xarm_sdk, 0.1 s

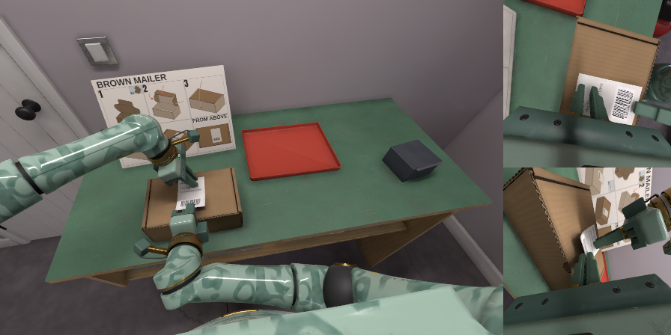R 397 102 121, 91 3 -42, 42 1 91, 2. L 494 100 113, 0 -33 -94, -100 -3 1, 12. Base. Camera 101 -11 636, 62 -10 -78, -15 -99 0
right.set_servo_cartesian([397.3, 102.4, 120.9, 115.1, -0.3, 91.7])
right.set_gripper_position(14)
left.set_servo_cartesian([493.7, 99.5, 112.9, 179.5, -19.5, -88.3])
left.set_gripper_position(89)
base.move(0.0, 0.0, 0.0)

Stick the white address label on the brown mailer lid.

right.set_servo_cartesian([396.7, 102.6, 121.3, 115.2, -0.4, 91.7])
right.set_gripper_position(100)
left.set_servo_cartesian([493.1, 100.7, 108.5, 179.4, -19.3, -88.3])
left.set_gripper_position(92)
